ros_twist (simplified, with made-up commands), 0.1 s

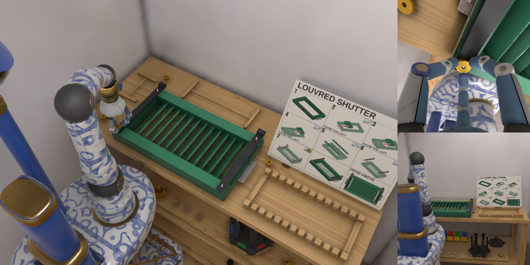R 297 168 75, 0 0 -100, -10 -100 0, 22, tips 0 -19 146, 16 9 146, -17 9 146. Base. Camera -328 -629 1220, 51 36 -78, 54 -84 -3

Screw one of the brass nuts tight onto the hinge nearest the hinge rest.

twist: {linear: {x: 0.003, y: 0.001, z: 0.002}, angular: {x: 0.01, y: -0.01, z: 2.18}}
gripper: {position: 0.024}
thumb: {thumb_x: 0.000, thumb_y: -0.020, thumb_z: 0.001}
index: {index_x: 0.013, index_y: -0.002, index_z: 0.001}
middle: {middle_x: -0.009, middle_y: 0.000, middle_z: 0.002}
cmd_vel: {linear: {x: 0.000, y: 0.000}, angular: {z: 0.00}}
